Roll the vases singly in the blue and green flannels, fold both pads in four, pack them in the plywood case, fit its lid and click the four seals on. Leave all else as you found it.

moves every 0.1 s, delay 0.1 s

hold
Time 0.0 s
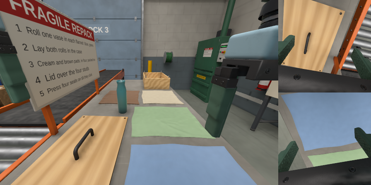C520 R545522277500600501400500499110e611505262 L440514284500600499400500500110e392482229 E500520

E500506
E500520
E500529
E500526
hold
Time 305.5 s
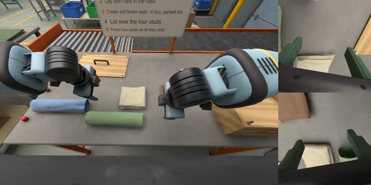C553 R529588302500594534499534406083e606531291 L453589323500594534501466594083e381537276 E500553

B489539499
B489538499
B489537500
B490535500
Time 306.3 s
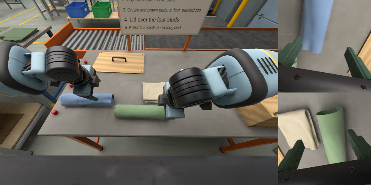C553 R529588302500594534499534406083e606531291 L453588323500594534501466594083e381537277 E500553

B493526499
B493524500
B494521500
B495519500
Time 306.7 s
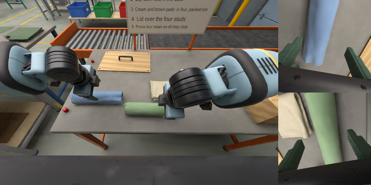C553 R529588302500594534499534406083e606531291 L453589323500594534501466594083e381537276 E500553

B495516500
B496513500
B497509500
B498506500
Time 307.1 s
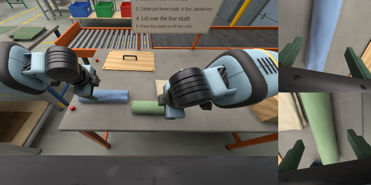C553 R529588302501594534499534406083e606531291 L453588323500594534501466594083e381537277 E500553

hold
hold
hold
R500503503 L500503501
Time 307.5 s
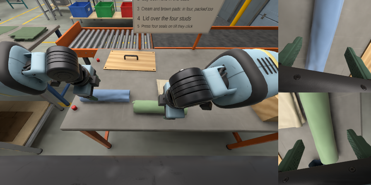C553 R529588302500594534499534406083e606531291 L453588323500594534501466594083e381537277 E500553

R499506505 L498507502500500500503
R498509508 L497511503
R498512510500501500503 L498513504
R499513510 L498515505
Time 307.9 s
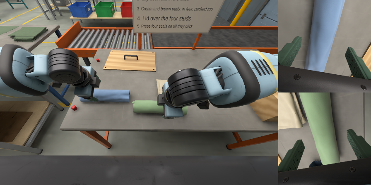C553 R529590305500594534499534406083e606533291 L452591324500594534501466594086e380539276 E500553

R499514509 L498516505500499500500
R499514508 L499515504
R500514508 L500514504
R500514507 L500514505
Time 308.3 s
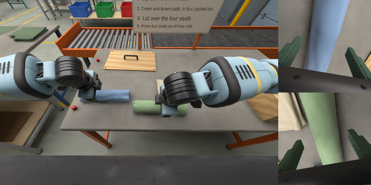C553 R528596309501594534498534406086e605537292 L451598326500594534501466594086e381542276 E500553

R500515507 L500515505
R500516506 L499515505
R500515505 L500514506
R500513504 L500513504
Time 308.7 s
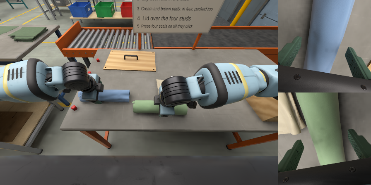C553 R528603312501594534498534406086e605541292 L451604328500594534500466594086e382545277 E500553

R500511503500500500497 L500510504
R500508503 L500507503
R501506502 L500505502
R500504500 L500503501
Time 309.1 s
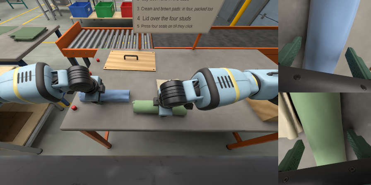C553 R528608313501594534498534406083e604544292 L451609330500594534500466594086e383547277 E500553

Re500497501
R500500500 Le500496501
R500499500
hold
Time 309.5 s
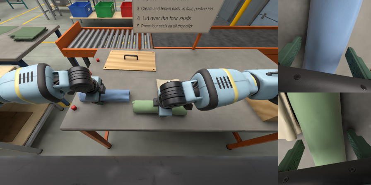C553 R528609313501594534498534406083e604543292 L451610330500594534500466594086e383547278 E500553

hold
hold
R500500500500500500494 L500500500500500500494
hold
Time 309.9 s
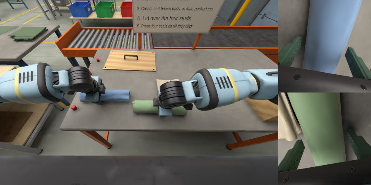C553 R528609313501594534498534406081e604543292 L451610330500594534500466594080e383547278 E500553

R500500500500500500494 L500500500500500500494
R500500500500500500497
hold
hold
R500500500500500500494 L500500500500500500494
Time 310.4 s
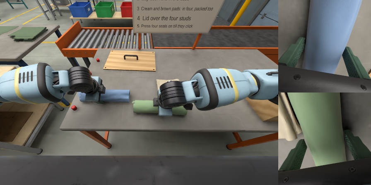C553 R528609313501594534498534406074e604543292 L451610330500594534500466594074e383547278 E500553

hold
hold
hold
R500500500500500500494 L500500500500500500494
hold
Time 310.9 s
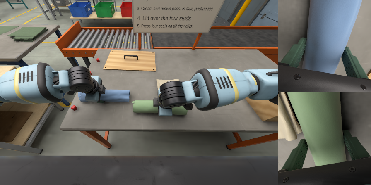C553 R528609313501594534498534406063e604543292 L451610330500594534500466594062e383547278 E500553

hold
R500500500500500500497
hold
hold
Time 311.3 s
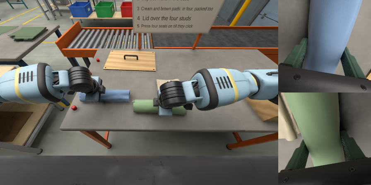C553 R528609313501594534498534406059e604543292 L451610330500594534500466594062e383547278 E500553

R500500500500500500494 L500500500500500500494
hold
R500500500500500500494 L500500500500500500494
hold
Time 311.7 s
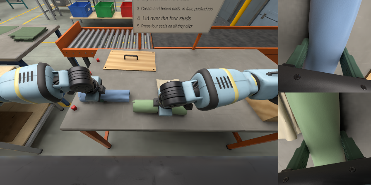C553 R528609313501594534498534406056e604543292 L451610330500594534500466594056e383547278 E500553

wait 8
R500497500 L500497500
R500495500 L500495500
R500491500 L500491500
R500488500 L500488500
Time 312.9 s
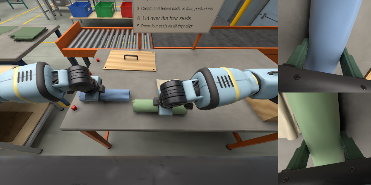C553 R528608313501594534498534406056e604542292 L451608330500594534500466594056e383546278 E500553

R500487500 L500486500
R500488500 L500488500
R500489500 L500490500
R500491500 L500491500
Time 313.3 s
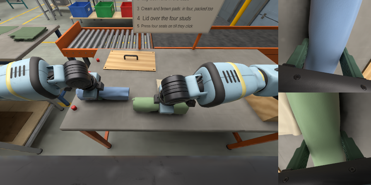C553 R528602313501594534498534406056e605540292 L451603330500594534500466594056e382544278 E500553

R500494500 L500493499
R500495500 L501495499
L501497500
hold
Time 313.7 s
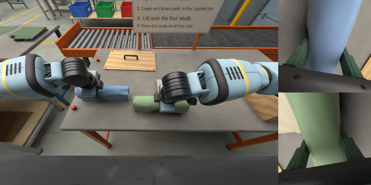C553 R528600313501594534498534406056e605538292 L452601330500594534501466594056e382543278 E500553

hold
hold
hold
hold
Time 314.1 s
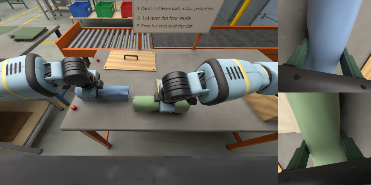C553 R528600313501594534498534406056e605538292 L452601330500594534500466594056e382543278 E500553

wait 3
R500495500 L500495499
R501489500 L500490499
R502483500 L500485500
R503479501 L500481500
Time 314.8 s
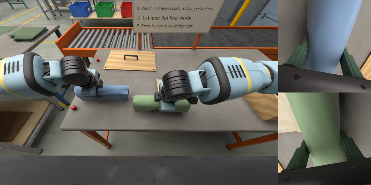C553 R529598313501594534498534406056e605537291 L452599330500594534501466594056e382542278 E500553

R503478501 L501480500
R503479501 L501480500
R504479501e504486497 L501480500
R505480502e506486496 L502480500
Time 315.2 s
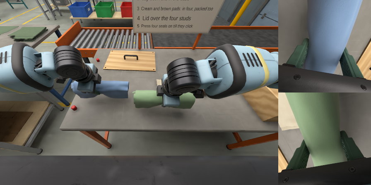C553 R530588314501594534498534406056e607531290 L452590330500594534500466594056e382538278 E500553

R505480503e505488496 L502480500
R506480503 L502480500
R506480503 L502480500
R507481504 L502480499
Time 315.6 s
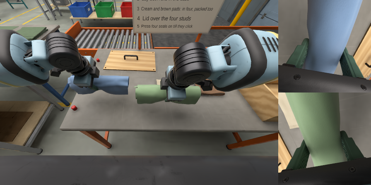C553 R532581315501594534498534406056e609528289 L453583330500594534501466594056e383535279 E500553

R509481504 L502481499
R509481505500499500500 L502481499e502487501
R509482506 L503480499
R510482506 L504480499
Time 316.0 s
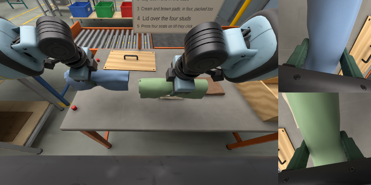C553 R536572317501594534499534406056e612524286 L453574330500594534501466594056e384531279 E500553

R511482506 L504481499
R512482507 L504481499
R512482507e508491492 L504480500
R512483507e508491492 L504480500
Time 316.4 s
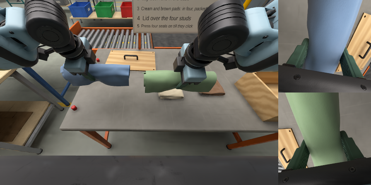C553 R541565320501594534499534406056e616521283 L455566329500594534501466594056e385527280 E500553

R511485507 L503483499
R509488506 L503486499
R507491504500499500500 L503490499
R506493503 L502492499
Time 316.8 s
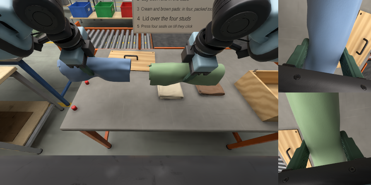C553 R545559323501594534499534406056e618519281 L457559329500594534501466594056e387524281 E500553

hold
L500498500
hold
hold
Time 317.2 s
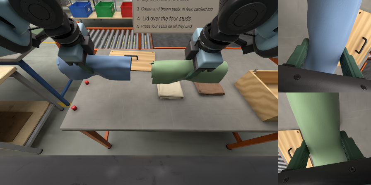C553 R547557324500594534500534406056e619519280 L457557329500594534501466594056e388523282 E500553

hold
hold
hold
B500499500
B500494500
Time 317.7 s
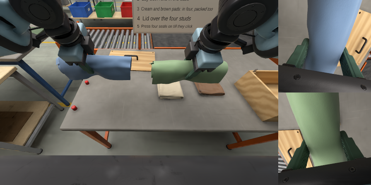C553 R547557324500594534500534406056e619519280 L457557329500594534501466594056e388523282 E500553

B501488500
B501481500
B501475500
B502470500
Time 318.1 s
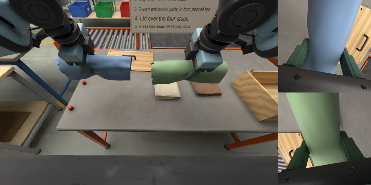C553 R547557324501594534500534406056e618519280 L457557329500594534501466594056e387523282 E500553

B502468500
B502467500
B502467500
B502469500
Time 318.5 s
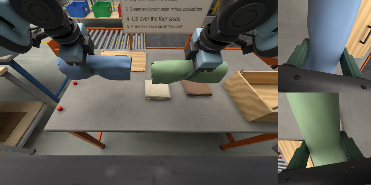C553 R547557324500594534500534406056e617519280 L457557329500594534501466594056e386523281 E500553

B501472500
B501477501
B501483501
B501490500
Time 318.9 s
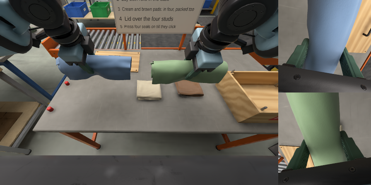C553 R547557324500594534500534406056e618519280 L457557329500594534501466594056e387523282 E500553

hold
hold
B500500500
B500498500
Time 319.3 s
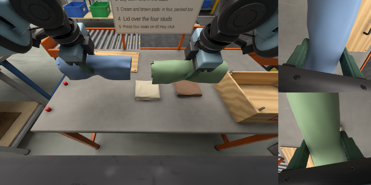C553 R547557324500594534500534406056e619519280 L457557329500594534501466594056e388523282 E500553

B500497500
B500497500
B500496500
B500496500
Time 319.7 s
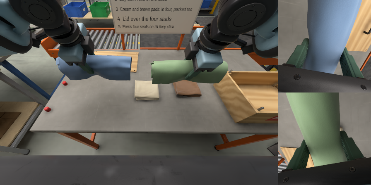C553 R547557324500594534500534406056e619519280 L457557329500594534501466594056e388523282 E500553

B500495500
B500495500
B501494500
B501494500
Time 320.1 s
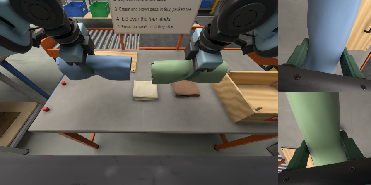C553 R547557324500594534500534406056e619519280 L457557329500594534501466594056e388523282 E500553

B500493500
B500493500
B500492500
B501492500
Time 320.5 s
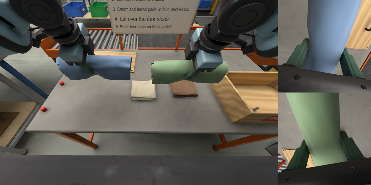C553 R547557324500594534500534406056e619519280 L457557329500594534501466594056e387523282 E500553

B501492500
B500491500
B500491500
B501490500
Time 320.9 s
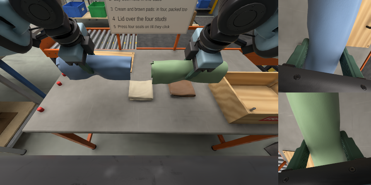C553 R547557324500594534500534406056e619519280 L457557329500594534501466594056e388523282 E500553

B501490500
B501490500
B500490500
B500489500
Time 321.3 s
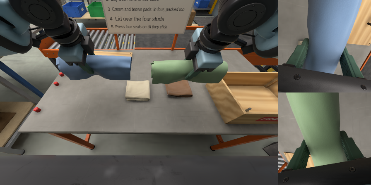C553 R547557324500594534500534406056e618519280 L457557329500594534501466594056e387523281 E500553

B501489500
B501489500
B500490500
B500490500
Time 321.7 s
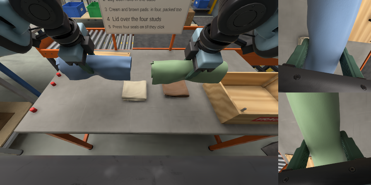C553 R547557324500594534500534406056e618519280 L457557329500594534501466594056e387523281 E500553

B501489500
B501489500
B501489500
B501489500
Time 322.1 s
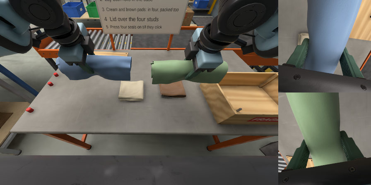C553 R547557324500594534500534406056e618519280 L457557329500594534501466594056e387523281 E500553

B500490500
B500490500
B501490500
B501490501
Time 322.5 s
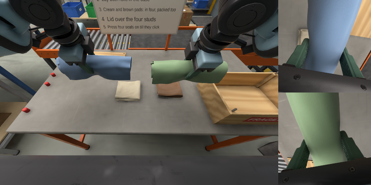C553 R547557324500594534500534406056e619519280 L457557329500594534501466594057e387523282 E500553

B500491500
B500491500
B501491500
B501491500
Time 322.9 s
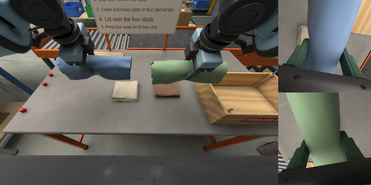C553 R547557324500594534500534406056e619519280 L457557329500594534501466594057e388523282 E500553

B500492500
B500493500
B500493500
B501493500
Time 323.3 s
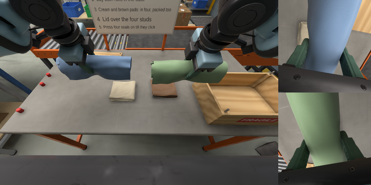C553 R547557324500594534500534406056e619519280 L457557329500594534501466594057e388523282 E500553

B501494500
B500495500
B500495500
B500495500
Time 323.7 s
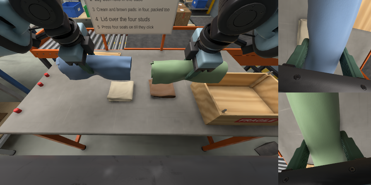C553 R547557324500594534500534406056e619519280 L457557329500594534501466594057e388523282 E500553

B500496500
B500497500
B500497500
hold
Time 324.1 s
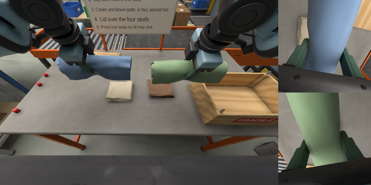C553 R547557324500594534500534406056e619519280 L457557329500594534501466594057e388523282 E500553

B500499500
hold
hold
B501499500
B501498500
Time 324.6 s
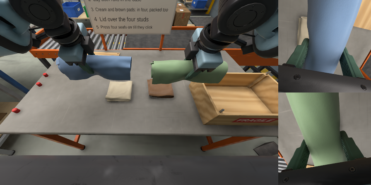C553 R547557324500594534500534406056e619519280 L457557329500594534501466594057e388523282 E500553

B500497500
B500496500
B500495500
B500495500
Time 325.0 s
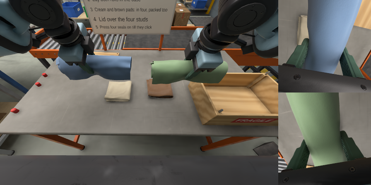C553 R547557324500594534500534406056e619519280 L457557329500594534501466594057e388523282 E500553

B500494500
B501493500
B501492500
B500492500
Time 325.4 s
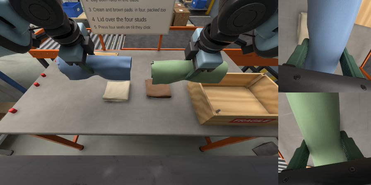C553 R547557324500594534500534406056e619519280 L457557329500594534501466594057e388523282 E500553

B500492500
B501491500
B501490500
B500490500
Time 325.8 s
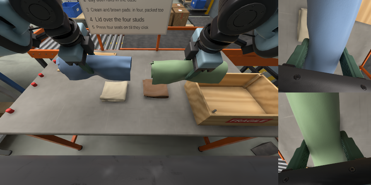C553 R547557324500594534500534406056e619519280 L457557329500594534501466594057e388523282 E500553

B500490500
B501489500
B501489500
B501490500
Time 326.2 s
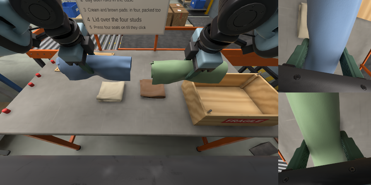C553 R547557324500594534500534406056e619519280 L457557329500594534501466594057e387523282 E500553

B500490500
B500490500
B501490501
B501490500
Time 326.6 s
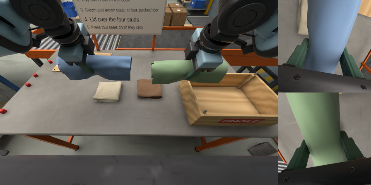C553 R547557324500594534500534406056e619519280 L457557329500594534501466594057e387523282 E500553

B500490500
B500491500
B501492500
B501493500
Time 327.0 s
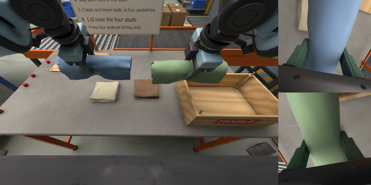C553 R547557324500594534500534406056e618519280 L457557329500594534501466594057e387523282 E500553

B500493500
B500494500
B500495500
B500496500
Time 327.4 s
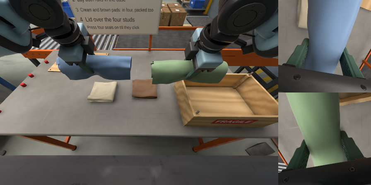C553 R547557324500594534500534406056e619519280 L457557329500594534501466594057e387523282 E500553

B500496500
hold
B501498500
hold
